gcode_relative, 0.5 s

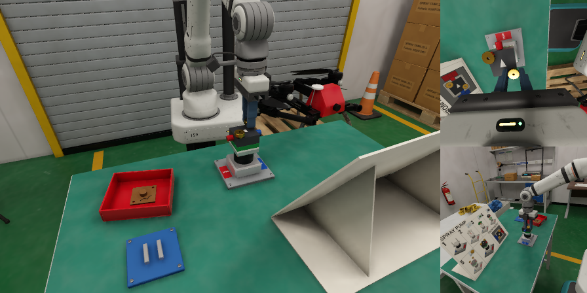R 511 85 143, 0 0 -100, -100 -7 0, 23. Camera 1066 -76 445, -82 13 -55, 17 99 -3

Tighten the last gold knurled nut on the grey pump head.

G91 G1 X0.0 Y0.0 Z0.0 A0.4 B0.0 C-59.6 S15.5
